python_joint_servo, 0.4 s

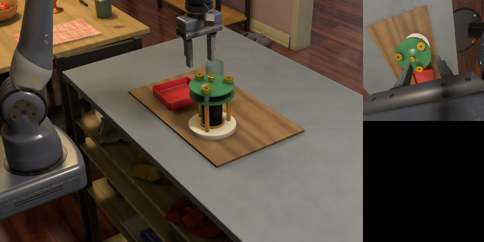R joints 17 25 73 -1 82 72, 496 -139 236, 0 -1 -100, -100 0 0, 55. Torso joints 528. Base. Camera -214 -1224 842, 44 73 -52, 85 -53 -4
arm.servo_j([0.305, 0.441, 1.268, -0.009, 1.434, 1.263])
arm.gripper.move(0.055)
torso.move(0.528)
base.move(0.000, 0.000, 0.000)

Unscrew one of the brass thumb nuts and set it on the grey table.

arm.servo_j([0.332, 0.470, 1.286, -0.009, 1.389, 1.529])
arm.gripper.move(0.035)
